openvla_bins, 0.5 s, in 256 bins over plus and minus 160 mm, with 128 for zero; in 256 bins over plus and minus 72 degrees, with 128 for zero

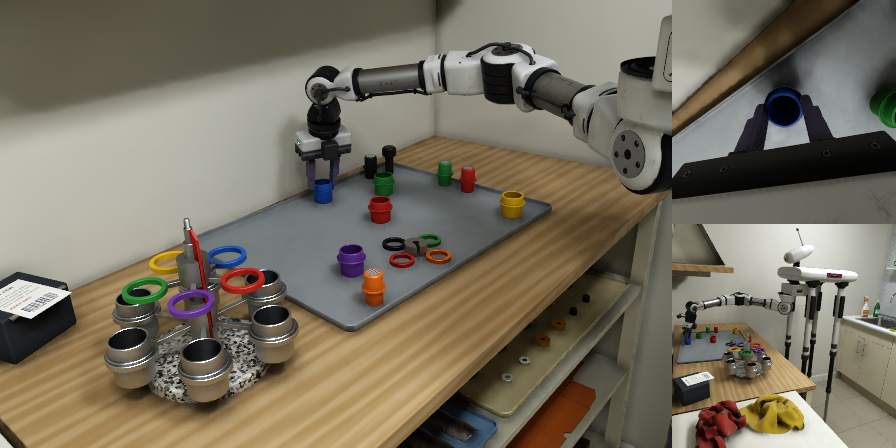R -30 -93 1399, -3 82 57, 92 -20 35, 41. Base. Camera 541, -5 -91 -41

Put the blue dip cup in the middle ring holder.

114 110 66 129 129 128 67 128 128 128
